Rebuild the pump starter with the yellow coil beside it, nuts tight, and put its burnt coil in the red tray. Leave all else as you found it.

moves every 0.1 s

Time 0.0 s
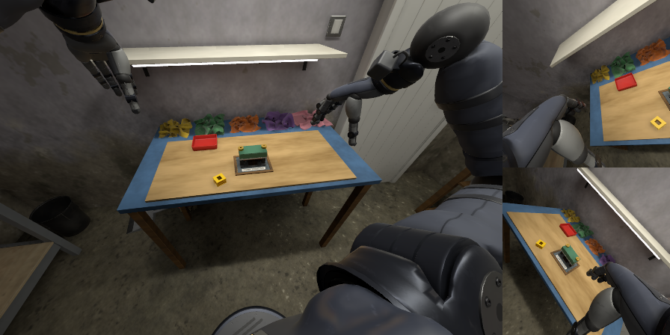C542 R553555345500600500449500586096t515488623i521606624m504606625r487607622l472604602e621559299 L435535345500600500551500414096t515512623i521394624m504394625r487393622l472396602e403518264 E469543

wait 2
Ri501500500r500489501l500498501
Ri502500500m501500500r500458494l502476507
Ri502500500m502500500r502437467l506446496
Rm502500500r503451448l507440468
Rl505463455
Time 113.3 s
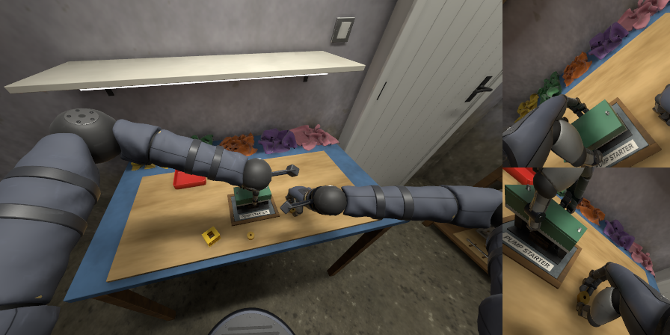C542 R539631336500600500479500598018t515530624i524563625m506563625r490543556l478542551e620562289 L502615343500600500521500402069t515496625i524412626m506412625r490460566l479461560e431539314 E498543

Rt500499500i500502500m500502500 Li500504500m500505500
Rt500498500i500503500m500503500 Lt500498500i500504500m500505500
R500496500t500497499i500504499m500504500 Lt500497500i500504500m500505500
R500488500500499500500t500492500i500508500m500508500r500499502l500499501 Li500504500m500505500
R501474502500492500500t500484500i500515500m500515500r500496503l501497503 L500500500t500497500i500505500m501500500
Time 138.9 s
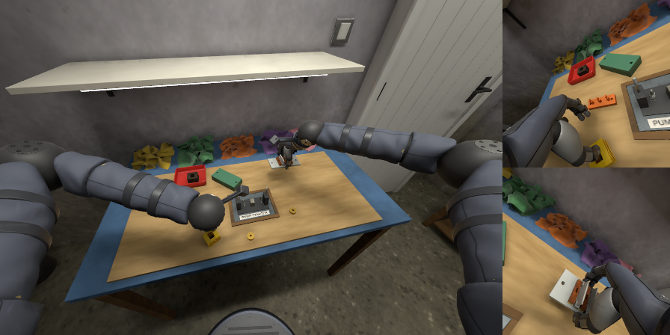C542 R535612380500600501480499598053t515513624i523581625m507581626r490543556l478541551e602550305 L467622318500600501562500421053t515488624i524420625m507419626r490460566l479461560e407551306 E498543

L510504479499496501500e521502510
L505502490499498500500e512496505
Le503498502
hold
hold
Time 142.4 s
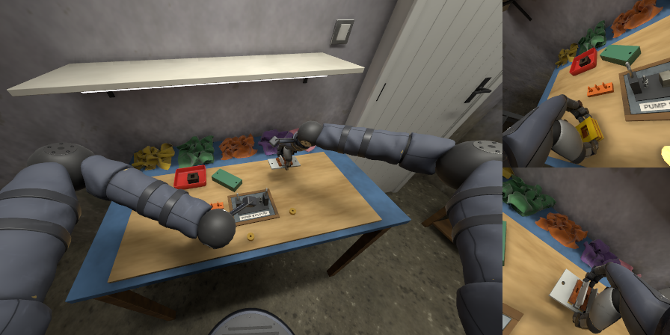C542 R535613380500600501480499598053t515513625i523581625m506581626r490543556l478541551e602551305 L470624312500600500566500425035t516479624i524429625m506429625r491459557l479460552e413553309 E498543

L500498500
hold
Lr500498499l500499499
L501498500500501500500
L504493503500502500500e505490501
L509486508500504500500e509478502
L516474515500507500500e510470501
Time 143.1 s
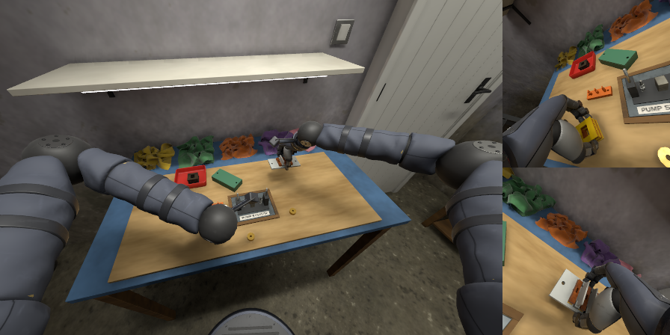C542 R535612380500600501480499598053t515513625i523581625m506581626r490543556l478541551e602551305 L472621314500600500563500423035t516479624i524429625m506429625r490457556l478458551e415548310 E498543

L523464522500511500500e507470500
L528460527500513499500e508473499
L532462529501514499500e511476500
L535468533501516500500e515482501
L538475536500517500500e517487502
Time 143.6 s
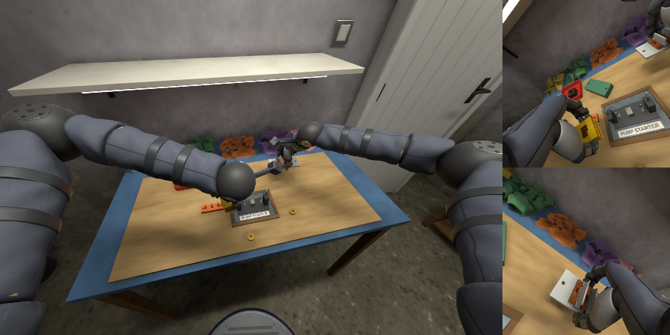C542 R535613380500600501480499598053t515513625i523581625m506581626r490543556l478541551e602551305 L486604326500600500546500411035t516479624i524429625m506429625r490457556l478458551e421535310 E498543

L538483536500517499500e517493503
L534489533501516499500e516504505
L524503523501511499500e511513506
L513520512500506499500
L504536505
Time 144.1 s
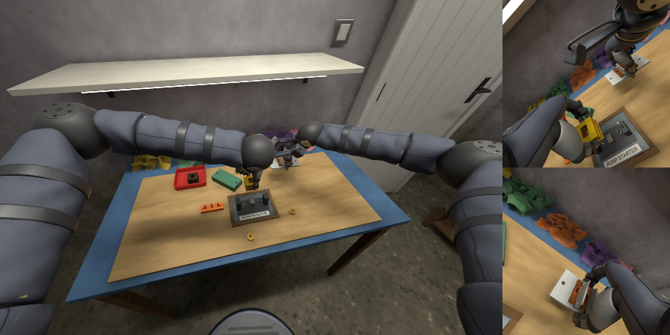C542 R535613380500600501480499598053t515513625i523581625m506581626r490543556l478541551e602551305 L503601343500600499520499402035t516479624i524429625m506429625r490457556l478458551e428537312 E498543

L501545501501501500500
L500539499
L500525499e504513502
L500511499e502504501
hold
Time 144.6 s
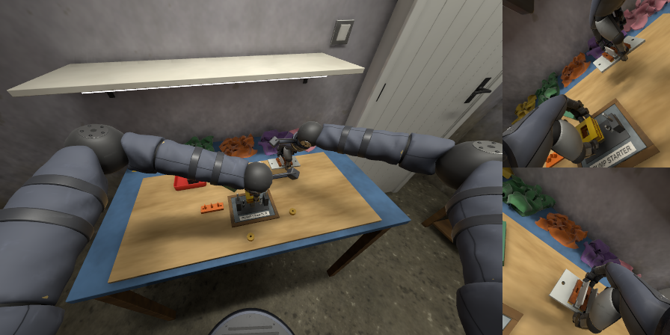C542 R535613380500600501480499598053t515513625i523581625m506581626r490543556l478541551e602551305 L503619343500600500520500402035t516479624i524429625m506429625r490457556l478458551e430547314 E498543

hold
hold
L500503500500499500500
L500508500
L500514499500499500500
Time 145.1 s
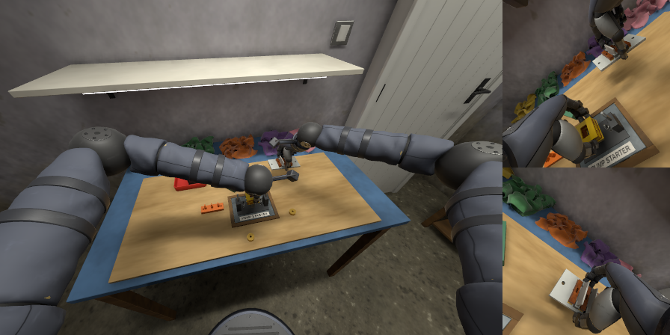C542 R535614380500600501480499598053t515513625i523581625m506581626r490543556l478541551e602551305 L503621343500600500520500402035t516479624i524429625m506429625r490457556l478458551e431549314 E498543

L500517499
L500516499
L500514499
L500510500
L500508500e502501501
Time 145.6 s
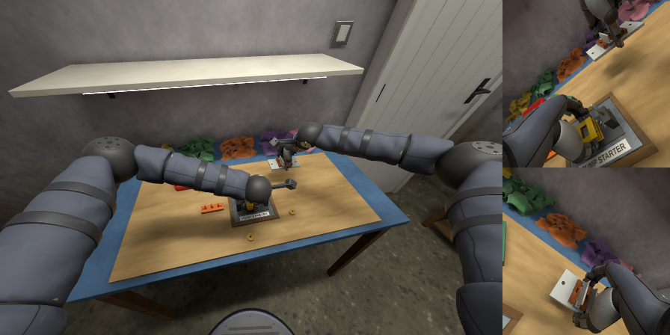C542 R535613380500600501480499598053t515513625i523581625m506581626r490543556l478541551e602551305 L503629343500600500521500402035t516479624i524429625m506429625r490457556l478458551e432554315 E498543

hold
L499501499
Rm500489497
hold
L500500500t500483496i499508498m500508498
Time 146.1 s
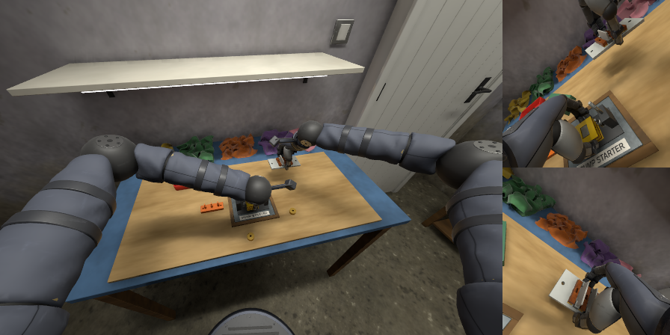C542 R535612380500600501480499598053t515513625i523581625m506581625r490543556l478541551e602551305 L503629343501600500521500402035t516479624i524430625m506429625r490457556l478458551e432553315 E498543

Lt500494499i500503499m500503499
Lt500501500i500499500m500499500
Lt500502500i500498500m500498500
L500499500t500503500i500497500m500497500
L500493500t500503500i500496500m500496500
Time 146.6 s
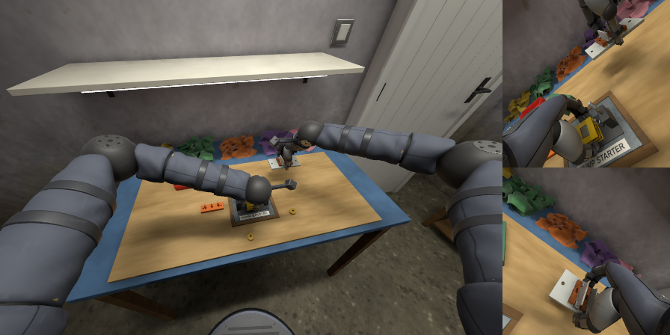C542 R535612380500600501480499598053t515513625i523580625m506581625r490543556l478541551e602551305 L503629343500600500521500402041t516482624i524426625m507426625r490457556l478458551e432553315 E498543

L500483500t500504500i500494500m500494500r500502504l500502504
L500469499r500501504l500501503
L500457499r500502507l501502506e495476498
L500449499l501500503e493468496
L499449500r500501505l500500503
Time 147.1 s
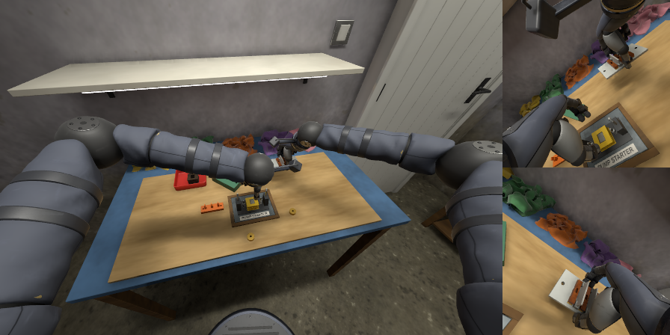C542 R535613380500600501480499598053t515513625i523580625m506581625r490543556l478541551e602550306 L503608343501600500521500402050t516486624i524421625m507421625r490460563l479460557e430543314 E498543

L496459499r500500502l500500502
L490472499r500500502
L476490498
L462504497l500500501e465500490
L453515496e457504486
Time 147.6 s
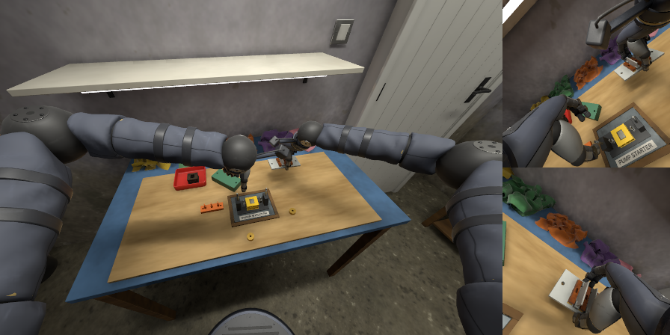C542 R535613380500600501480499598053t515513625i523580625m506581625r490543556l478541551e602551305 L491601342500600500521500402050t516486624i524421625m507421625r490460566l478460559e419537310 E498543

L451522496
L454529496l501501501
L459534497
L463537497e470518484
L468535497500500501500e477516486
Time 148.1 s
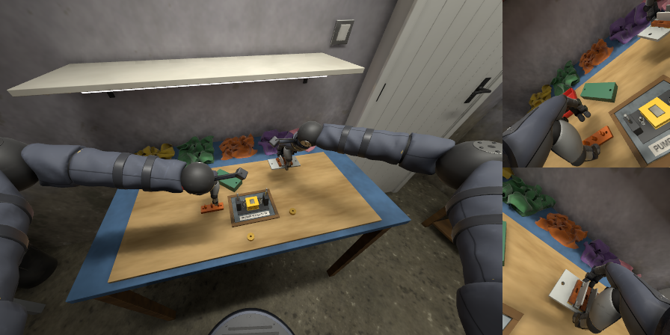C542 R535613380500600501480499598053t515513625i523580625m506581625r490543556l478541551e602551305 L468618341500600500521500402050t516486624i524421625m507421625r490460566l479461560e398545301 E498543

L480528497e487513492
L491519499
L498509500
hold
L500500500
hold
L500501500t499496500i500504500m500504500
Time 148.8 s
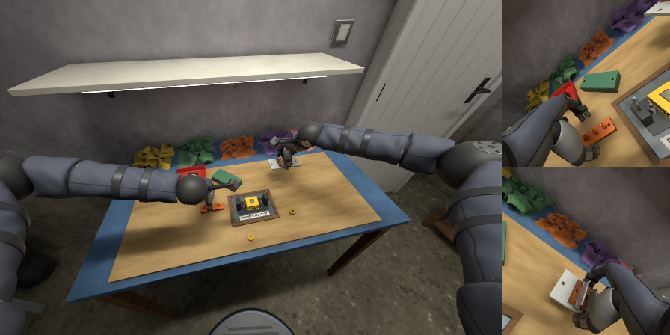C542 R535613380500600501480499598053t515513625i523580625m506581625r490543556l478541551e602551305 L464625340500600500521500402050t516486624i524421625m507421625r490460566l479461560e395550299 E498543

L500505500t500496500i500502500m500502500
L500510500t500489499i499505500m499505499r500500498l500500498
L500515500t500498500i500501500m500501500r499500500l500500499
L500517500t500492499i500505500m500505499r500500499l500500499
L500515500t500503500i500500501m500500501r500500501l500500501
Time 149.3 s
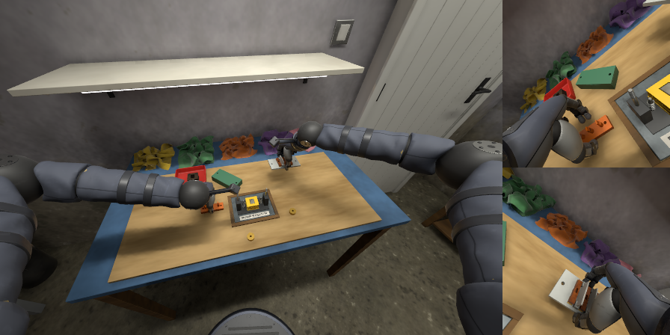C542 R535613380500600501480499598053t515513625i523580625m506581625r490543556l478541551e602551305 L464630340500600500521500402038t515479624i524426625m506425625r490460565l479461559e395553300 E498543

L500510500i500499500
Li500498500
Lt500502501m500499500
hold
L500500500
Lt500495500i500504500m500505500
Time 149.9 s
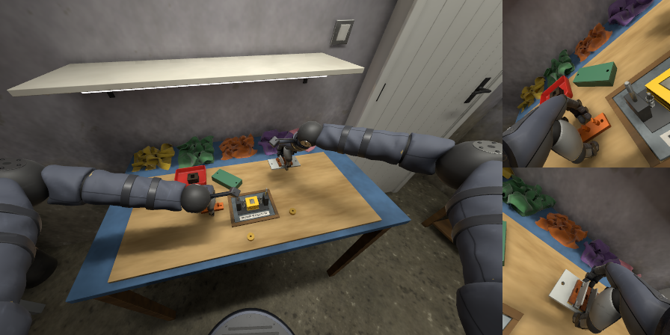C542 R535613380500600501480499598053t515513625i523580625m506581625r490543556l478541551e602551305 L464634340500600500521500402041t515481625i524425625m506425625r490460566l479461559e396555300 E498543

Lt500494500i500505500
L500500500500501500500t500494500i500505500m500505500
L500501500t500494500i500505500m500505500
L500501500t500494500i500505500m500505500
Lt500494500i500505500m500505500
